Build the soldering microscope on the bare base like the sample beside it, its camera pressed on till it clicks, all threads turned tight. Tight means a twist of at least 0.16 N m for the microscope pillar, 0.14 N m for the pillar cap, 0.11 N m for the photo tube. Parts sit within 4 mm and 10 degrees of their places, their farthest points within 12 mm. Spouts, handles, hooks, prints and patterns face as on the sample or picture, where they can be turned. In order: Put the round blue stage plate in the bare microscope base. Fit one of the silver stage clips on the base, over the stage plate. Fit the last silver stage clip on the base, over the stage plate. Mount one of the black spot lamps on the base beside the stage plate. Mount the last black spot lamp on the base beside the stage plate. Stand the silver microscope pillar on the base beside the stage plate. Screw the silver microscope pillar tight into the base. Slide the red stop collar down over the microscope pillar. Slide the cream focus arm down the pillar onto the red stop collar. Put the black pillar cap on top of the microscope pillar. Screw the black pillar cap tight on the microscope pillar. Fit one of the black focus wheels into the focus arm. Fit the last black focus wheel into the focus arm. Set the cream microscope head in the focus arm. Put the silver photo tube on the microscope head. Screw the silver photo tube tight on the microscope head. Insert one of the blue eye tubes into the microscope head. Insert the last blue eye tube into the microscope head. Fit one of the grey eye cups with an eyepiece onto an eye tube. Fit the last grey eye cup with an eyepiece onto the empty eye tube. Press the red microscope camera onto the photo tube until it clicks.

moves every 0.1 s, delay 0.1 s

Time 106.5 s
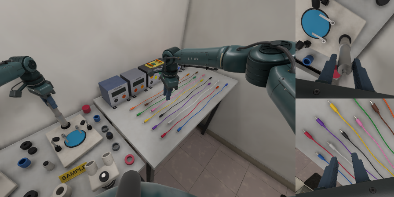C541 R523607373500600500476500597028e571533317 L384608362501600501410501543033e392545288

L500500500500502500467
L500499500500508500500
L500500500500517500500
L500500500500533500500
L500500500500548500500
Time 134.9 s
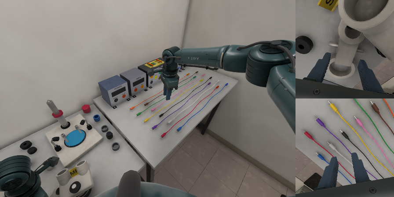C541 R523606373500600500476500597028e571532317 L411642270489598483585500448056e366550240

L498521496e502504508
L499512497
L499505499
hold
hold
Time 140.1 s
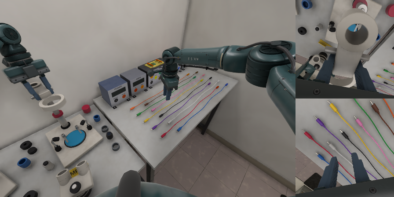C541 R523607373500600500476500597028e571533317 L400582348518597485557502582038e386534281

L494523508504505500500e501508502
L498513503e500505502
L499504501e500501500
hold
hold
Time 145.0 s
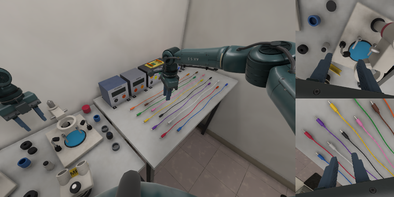C541 R523607373500600500476500597028e571533317 L383610330509599495549500587050e371543258

L465538487502493504500
L463539493502493504500
L464539499502493504500
L465538504502493504500
L472533505503494503500
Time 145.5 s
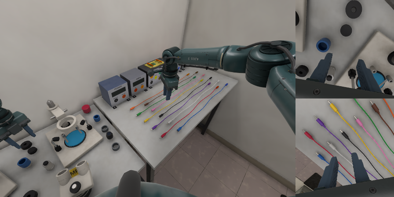C541 R523606373500600500476500597028e571533317 L366628326504600498538500593050e371548256

L482525504502496502500
L491515503501497501500
L497506502
hold
hold
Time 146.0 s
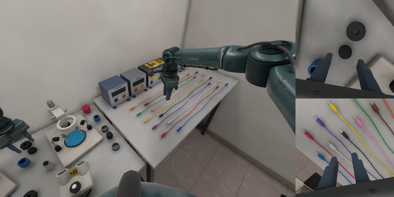C541 R523607373500600500476500597028e571533317 L357639328501600501531499595050e373553261

hold
hold
L500507501
L500514501
L501522500
L501526500501500501500
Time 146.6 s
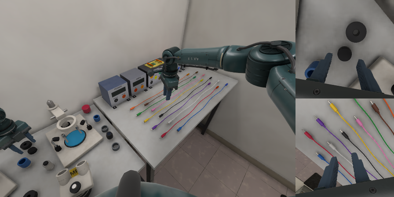C541 R523607373500600500476500597028e571533317 L357643328501600501531499595050e374555262

L501523500
L500516500
L500508500e503502506
hold
L499500500
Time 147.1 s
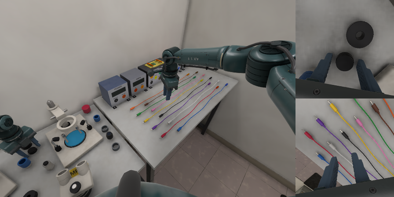C541 R523607373500600500476500597028e571533317 L358652328500600502531498595050e376559265

hold
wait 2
L500500500499500500460
L500500500500500500460
L501500500500500500460
L500500500500500500461
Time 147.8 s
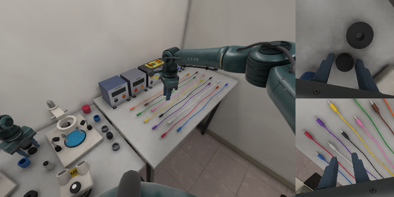C541 R523607373500600500476500597028e571533317 L358652328500600501531499595039e377560265

hold
hold
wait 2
L500497500
L500493500
L500486500500498500500
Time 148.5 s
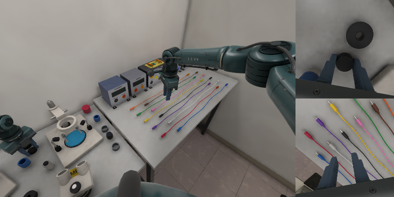C541 R523607373500600500476500597028e571533317 L358651328500600501531499595033e376559264

L501478501500495500500
L502467503500490500500
L504457506500485499500
L508453510500482499500
L510453513499482500500
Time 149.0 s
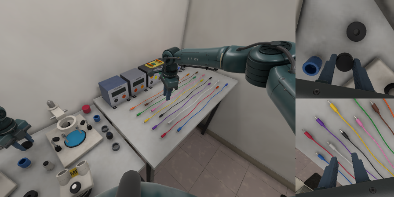C541 R523607373500600500476500597028e571533317 L358638329500600502518498598033e373553261

L513455517499482500500e501483507
L515456521500482500500e504482512
L518459524500482500500
L520461526500482500500
L521464527500481500500
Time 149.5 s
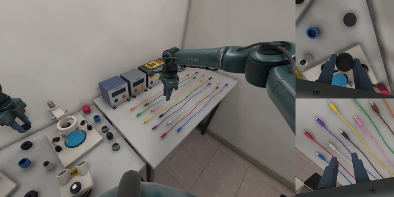C541 R523607373500600500476500597028e571533317 L367613340500600501482499598033e375544267

L521464529500481500500
L523466531500482500500
L524469532500482500500
L523476531500483500500
L521484529500485500500
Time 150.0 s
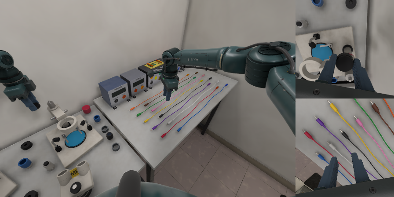C541 R523608373500600500476500597028e571533317 L378596355501600501451500587033e386538281

L515496520500489500500
L508505511500493501500
L502507504
hold
hold
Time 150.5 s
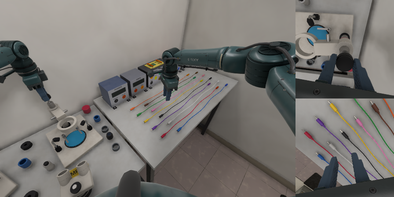C541 R523607373500600500476500597028e571533317 L384595362500600500439500579033e392539287

hold
L500505499
L500510499501500499500
L500511500
L500509500
L500507500
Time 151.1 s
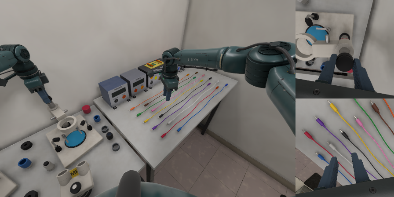C541 R523607373500600500476500597028e571533317 L384598362501600501439499579033e391541287

L500506500500501500500
Re500501500 L500503500500508500500e501498501
L500502500500517500500
L500502500500533500500
L500502500500547500500
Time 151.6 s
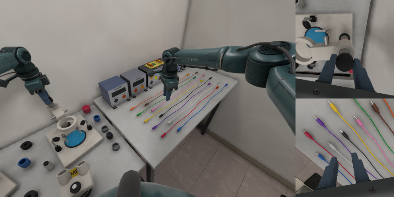C541 R523607373500600500476500597028e571533317 L384599362501600501453499588033e391540287

L500502500500555500500
Re500500500 L500502500500556500500e501500501
L500502500500556500500
L500502500500556500500
L500502500500556500500
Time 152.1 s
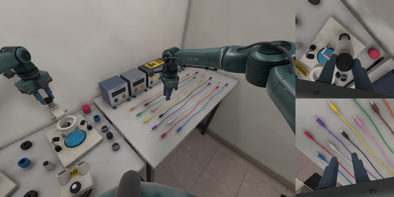C541 R523607373500600500476500597028e571533317 L384599362501600501545498589033e391541287

L500502500500556500500e499500500
L500502499500556500500
L500502499500556500500
L500502499500556500500
L500502499500556500500e499500500
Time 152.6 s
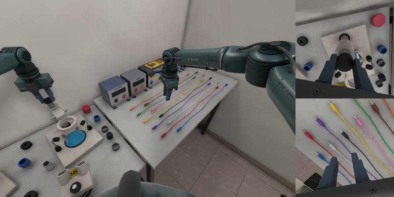C541 R523607373500600500476500597028e571533317 L384599362501600501598499522033e391541287

L499502499500556500500
L499502499500556500500
L499502499500556500500
L499502499500556500500
L499502499500556500500e499499500
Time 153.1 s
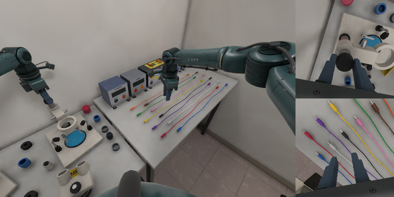C541 R523607373500600500476500597028e571533317 L384600362501600501571500430033e391542287

L499502499500556500500
L499502500500556500500
L499502500500556500500
L499502500500556500500
L499501500500555500500e499498499
